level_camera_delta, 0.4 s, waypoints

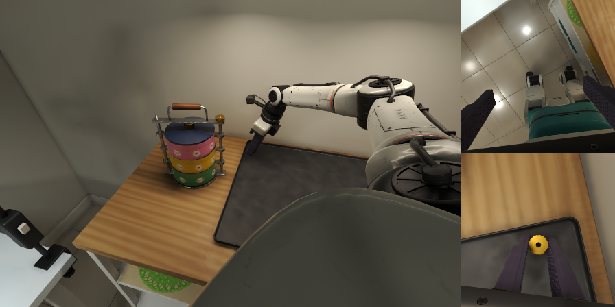R 85 532 678, -26 95 19, 58 0 82, 27. L -250 82 20, 0 100 0, 61 0 79, 128. Base. Head -53 39. Camera 551, 0 63 78, 100 0 0

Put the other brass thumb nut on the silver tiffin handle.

R498482494500501500473 L500500500 B500500500
